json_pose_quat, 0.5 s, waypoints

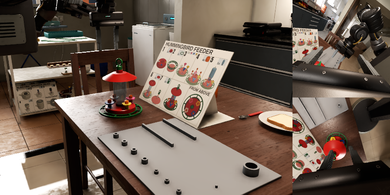R 417 -52 281, 1 1 -100, -95 31 -1, 48. L 443 97 412, 11 -99 -7, -92 -13 36, 110. Base. Camera -110 -943 422, 59 75 -31, 78 -62 0
{"right": {"position": [0.417, -0.052, 0.281], "rotation": [0.007, -0.587, 0.810, -0.002], "gripper": 0.048}, "left": {"position": [0.443, 0.097, 0.412], "rotation": [0.540, 0.625, -0.379, 0.417], "gripper": 0.110}, "base": [0.000, 0.000, 0.000]}

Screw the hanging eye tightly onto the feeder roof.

{"right": {"position": [0.414, -0.054, 0.282], "rotation": [0.004, -0.587, 0.810, -0.001]}, "left": {"position": [0.443, 0.097, 0.411]}}
